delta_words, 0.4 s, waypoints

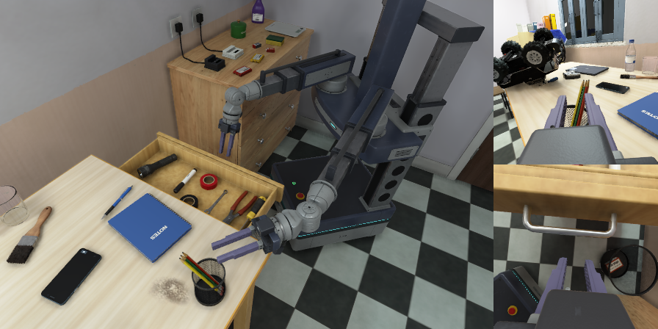R -59 846 971, -15 95 -27, -87 1 50, 26. L -38 633 375, -91 5 -41, -41 0 91, 26. Camera 1523, 3 69 73, 100 -4 0

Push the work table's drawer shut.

R right 0 L right 70 away 32 tipaway 0 open 40
